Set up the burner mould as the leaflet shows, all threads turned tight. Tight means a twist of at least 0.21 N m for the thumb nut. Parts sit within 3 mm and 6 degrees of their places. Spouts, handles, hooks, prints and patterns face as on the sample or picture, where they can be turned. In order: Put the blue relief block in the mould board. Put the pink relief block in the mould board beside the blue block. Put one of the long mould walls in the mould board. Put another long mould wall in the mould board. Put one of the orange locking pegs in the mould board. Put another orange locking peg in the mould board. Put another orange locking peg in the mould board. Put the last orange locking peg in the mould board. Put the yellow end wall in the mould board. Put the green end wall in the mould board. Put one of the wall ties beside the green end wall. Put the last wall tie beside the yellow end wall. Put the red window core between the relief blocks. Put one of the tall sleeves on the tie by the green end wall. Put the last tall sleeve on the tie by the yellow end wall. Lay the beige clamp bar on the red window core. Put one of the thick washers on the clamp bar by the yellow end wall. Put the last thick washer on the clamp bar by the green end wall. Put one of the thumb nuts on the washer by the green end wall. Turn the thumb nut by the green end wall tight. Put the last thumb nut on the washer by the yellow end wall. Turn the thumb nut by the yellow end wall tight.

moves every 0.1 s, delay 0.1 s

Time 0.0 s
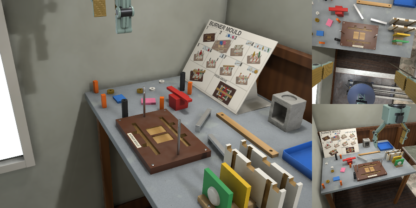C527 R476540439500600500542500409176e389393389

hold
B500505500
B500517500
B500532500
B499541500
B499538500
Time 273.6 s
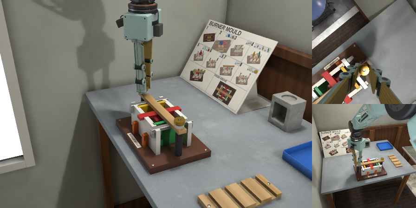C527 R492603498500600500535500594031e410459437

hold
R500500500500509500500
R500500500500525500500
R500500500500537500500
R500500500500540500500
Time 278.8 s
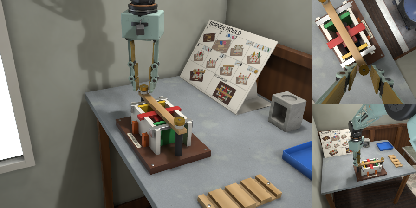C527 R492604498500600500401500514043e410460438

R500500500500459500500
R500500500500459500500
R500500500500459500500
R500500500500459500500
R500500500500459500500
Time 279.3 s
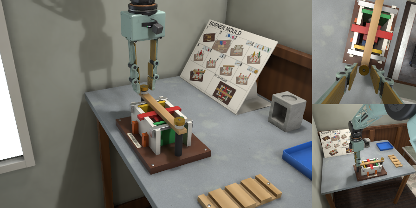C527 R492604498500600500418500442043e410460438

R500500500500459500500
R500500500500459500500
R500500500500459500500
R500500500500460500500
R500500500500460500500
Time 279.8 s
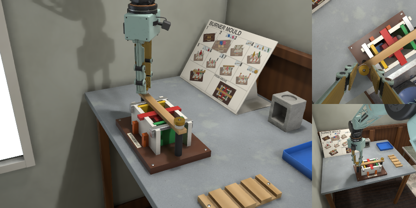C527 R492604498500600500480500402043e410460438

R500500500500459500500
R500500500500459500500
R500500500500459500500
R500500500500459500500
R500500500500460500500
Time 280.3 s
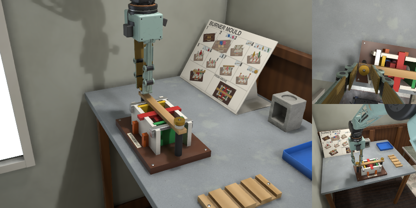C527 R492604498500600500552500414043e410460438

R500500500500459500500
R500500500500459500500
R500500500500459500500
R500500500500459500500
R500500500500459499500
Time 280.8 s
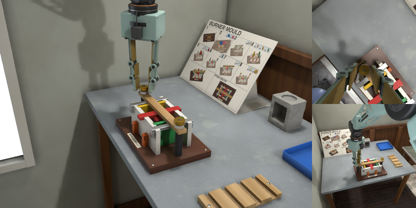C527 R492603498500600500596500473043e410460438

R500500500500459499500
R500500500500460500500
R500500500500460500500
R500500500500459500500
R500499500500459500500
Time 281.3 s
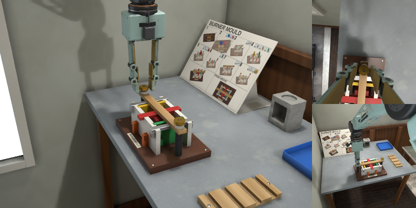C527 R492604498500600500589500545043e410459438

R500500500500459500500
R500501500500459500500
R500500500500462500500
R500500500500476500500
hold
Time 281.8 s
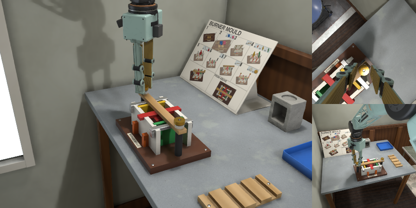C527 R492604498500600500538500593043e410460438

R500500500500499500500
R500500500500500500475
R500500500
hold
hold
hold
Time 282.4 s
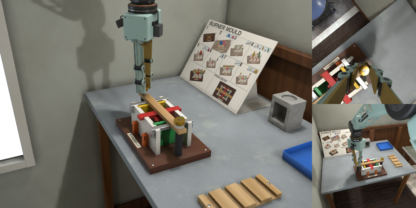C527 R492604498500600500535500594030e410459438

hold
R500500500500503500500
R500500500500517500500
R500500500500532500500
R500500500500540500500
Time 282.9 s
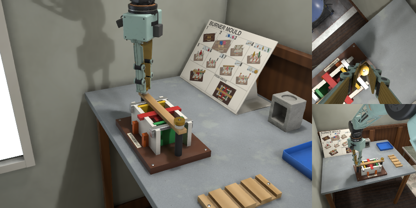C527 R492604498500600500544500590028e410459438

R500500500500541500500
R500500500500541500500
R500500500500541500500
R500500500500540500500
R500500500500541500500
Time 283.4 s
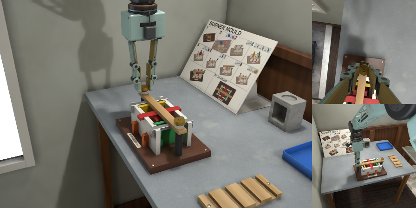C527 R492604498500600500593500537028e410459438

R500500500500541500500
R500500500500541500500
R500500500500541500500
R500500500500541500500
R500500500500541500500
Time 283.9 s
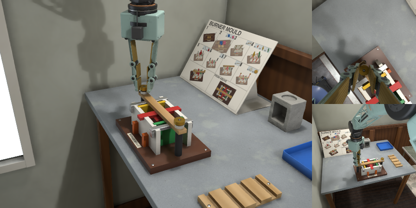C527 R492604498500600500593500464028e410459438

R500500500500541500500
R500500500500540500500
R500500500500541500500
R500500500500541500500
R500500500500541500500
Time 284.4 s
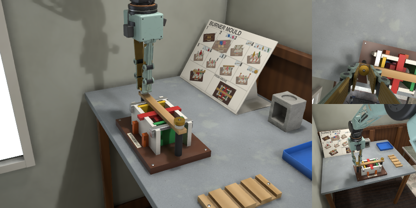C527 R492604498500600500543500410028e410460438

R500500500500541500500
R500500500500541500500
R500500500500541500500
R500500500500541500500
R500500500500541500500
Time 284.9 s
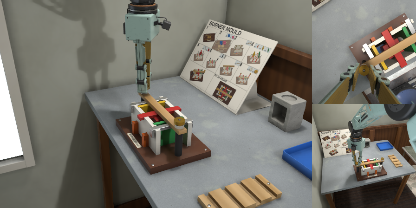C527 R492604498500600500470500405028e410460438

R500500500500541500500
R500500500500541500500
R500500500500540500500
R500500500500541500500
R500500500500541500500
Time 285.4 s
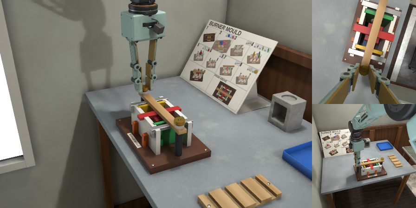C527 R492604498500600500413500450028e410460438

R500500500500541500500
R500500500500541500500
R500500500500541500500
R500500500500541500500
R500500500500541500500
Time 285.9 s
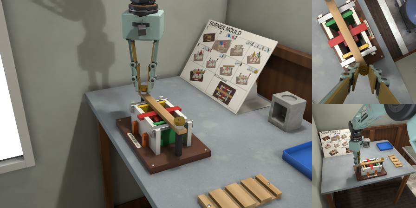C527 R492604498500600500403500523028e410460438

R500500500500538500500
R500500500500524500500
R500500500500509500500
hold
hold
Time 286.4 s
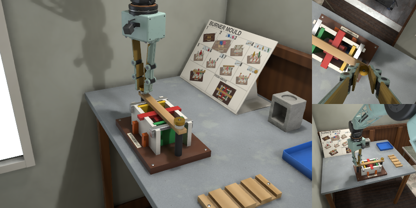C527 R492604498500600500427499568028e410460438

R500500500500500500514
hold
hold
hold
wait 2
R500500500500497500500
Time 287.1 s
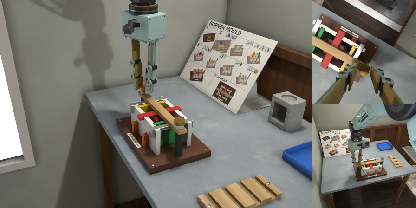C527 R492604498500600500427499568043e410460438

R500500500500483500500
R500500500500468500500
R500500500500460500500
R500500500500459500500
R500500500500459500500
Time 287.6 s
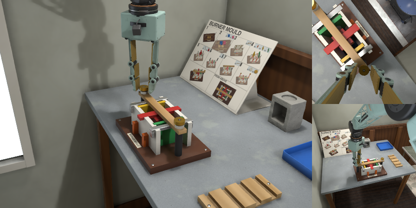C527 R492604498500600500404500528043e410460438

R500500500500459500500
R500500500500459500500
R500500500500459500500
R500500500500459500500
R500500500500460500500
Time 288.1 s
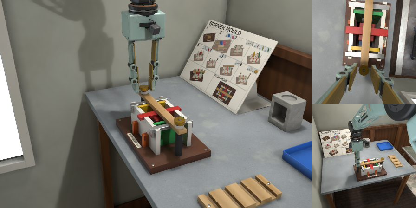C527 R492604498500600500411500455043e410460438

R500500500500459500500
R500500500500459500500
R500500500500460500500
R500500500500460500500
R500500500500459500500
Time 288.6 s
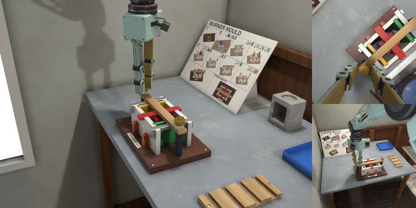C527 R492604498500600500465500406043e410460438

R500500500500459500500
R500500500500459500500
R500500500500459500500
R500500500500459500500
R500500500500460500500
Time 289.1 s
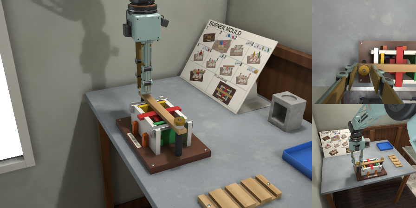C527 R492604498500600500538500408043e410460438

R500500500500459500500
R500500500500459500500
R500500500500459500500
R500500500500460500500
R500500500500459500500
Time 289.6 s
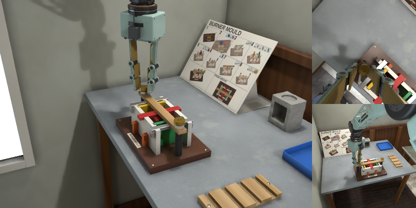C527 R492604498500600500591500458043e410459438

R500500500500459500500
R500500500500459500500
R500500500500459500500
R500500500500459500500
R500500500500459500500
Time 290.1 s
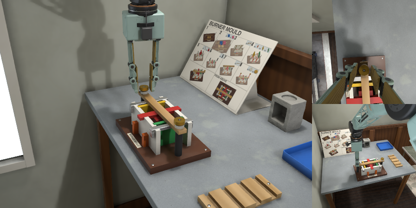C527 R492604498500600500595500532043e410460438

R500500500500459500500
R500500500500460500500
R500500500500459500500
R500500500500462500500
R500500500500476500500
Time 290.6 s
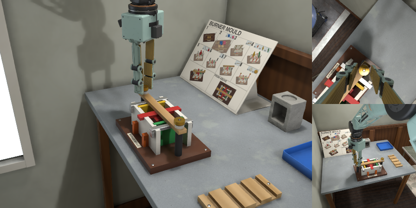C527 R492604498500600500548500588043e410460438

R500500500500491500500
hold
R500500500500500500475
hold
hold
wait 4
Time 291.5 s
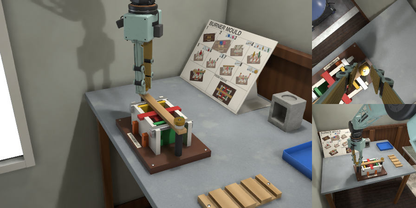C527 R492604498500600500535500594043e410460438

hold
hold
hold
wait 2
R500500500500517500500
R500500500500534500500
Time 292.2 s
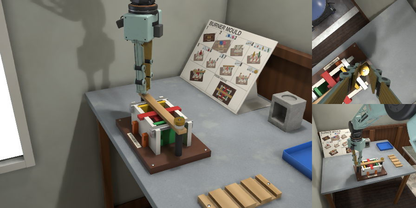C527 R492604498500600500535500594030e410460438

R500500500500542500500
R500500500500542500500
R500500500500542500500
R500500500500542500500
R500500500500542500500
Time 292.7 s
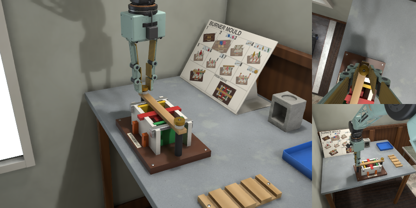C527 R492604498500600500587500549030e410460438

R500500500500542500500
R500500500500542500500
R500500500500541500500
R500500500500542500500
R500500500500542500500
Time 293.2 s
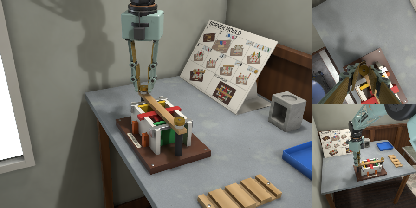C527 R492604498500600500597500475030e410460438

R500500500500542500500
R500500500500542500500
R500500500500542500500
R500500500500541500500
R500500500500542500500
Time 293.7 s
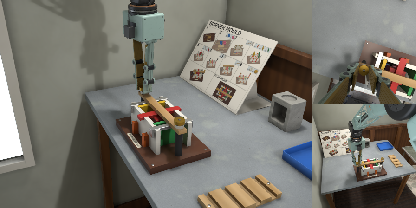C527 R492604498500600500552500415030e410460438

R500500500500542500500
R500500500500542500500
R500500500500541500500
R500500500500541500500
R500500500500541500500
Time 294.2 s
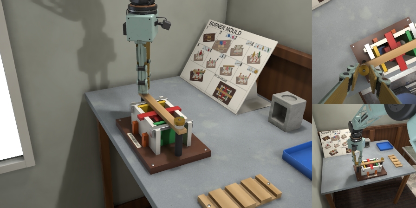C527 R492604498500600500479500402030e410460438

R500500500500539500500
R500500500500535500500
R500500500500534500500
R500500500500533500500
R500500500500533500500
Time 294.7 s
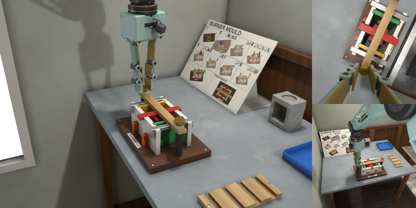C527 R492604498500600500422500438030e410460438

R500500500500534500500
R500500500500534500500
R500500500500533500500
R500500500500533500500
R500500500500534500500
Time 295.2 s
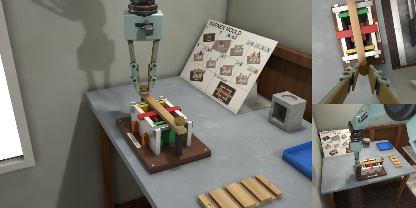C527 R492604498500600500400500494029e410460438

R500500500500534500500
R500500500500532500500
R500500500500522500500
hold
hold
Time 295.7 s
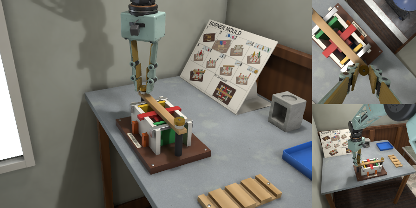C527 R492604498500600500411500545031e410460438

hold
R500500500500515500500
R500500500500526500500
R500500500500521500500
hold
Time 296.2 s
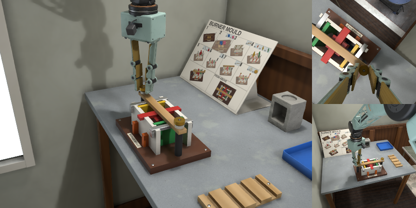C527 R492604498500600500421500561031e410460438

hold
hold
R500499500500500500513
hold
hold
hold
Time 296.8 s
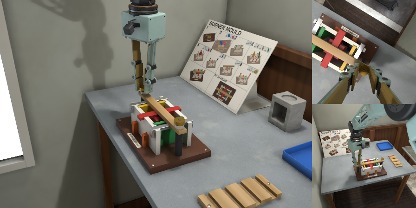C527 R492604498500600500426500567038e410460438

hold
hold
R500496500
R500488500
R500476500
R499465500
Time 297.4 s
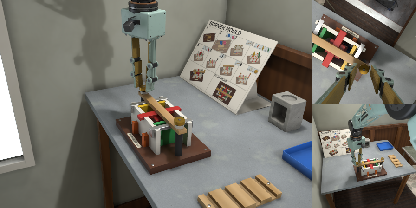C527 R492601498500600500426500567043e410459437

R496459497500500500537
R492459494
R486462489
R479468485
R475473481
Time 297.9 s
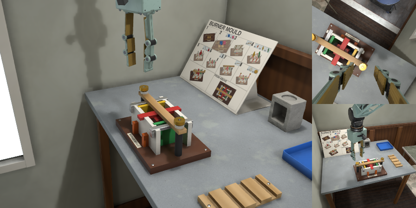C527 R488581495501600500426500567073e402448432

R473478480
R476484483
R483490488
R491496493
hold
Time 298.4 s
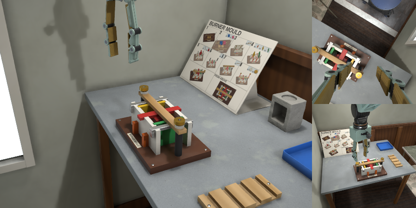C527 R476572487501600501426500567080e391433424

hold
hold
R500500500
hold
hold
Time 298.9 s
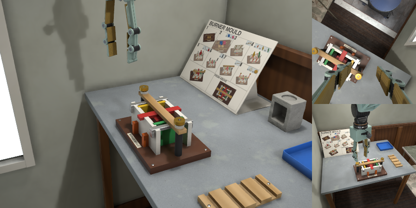C527 R476572486500600500426500567080e391433424

hold
hold
hold
hold
hold
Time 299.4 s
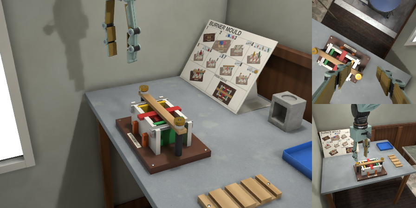C527 R476572486500600500426500567080e391433424

hold
hold
hold
hold
hold
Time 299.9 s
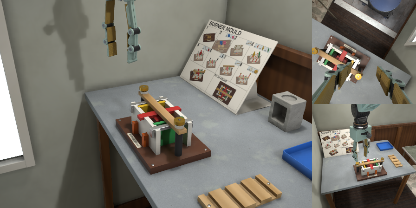C527 R476572486500600500426500567080e391433424

done
